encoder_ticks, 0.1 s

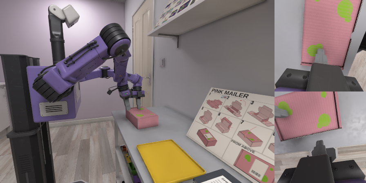R joints 129 19 59 118 -56 -71 105, 418 -23 118, 22 1 -97, 4 -100 0, 0. L joints 102 35 73 93 -51 -82 -10, 530 86 84, 1 -21 -98, -100 -3 -1, 0. Torso joints 644. Base. Camera 212 -817 362, 32 93 -16, 95 -32 0
3517,2268,2719,3386,1409,1244,3244,0,3207,2442,2878,3108,1471,1116,1932,0,644,0,0,2048

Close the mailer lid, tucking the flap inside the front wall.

3530,2388,2699,3453,1376,1219,3111,0,3221,2438,2878,3099,1491,1097,1938,0,644,0,0,2048
